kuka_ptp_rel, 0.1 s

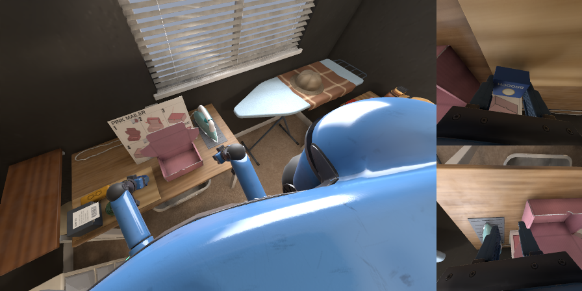R joints 0 -19 131 7 -83 -12, 415 -190 154, 49 12 -87, -23 97 0, 36. L joints 10 -5 104 13 -71 -27, 506 242 66, 49 -13 -86, 26 96 0, 54. Torso joints 710. Base. Camera 91 -30 861, 46 -23 -86, -44 -90 0

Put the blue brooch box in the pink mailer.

L: PTP_REL {A1 -3.87, A2 0.29, A3 1.64, A4 -2.92, A5 -1.02, A6 5.92}
L: GRIP(43.7)
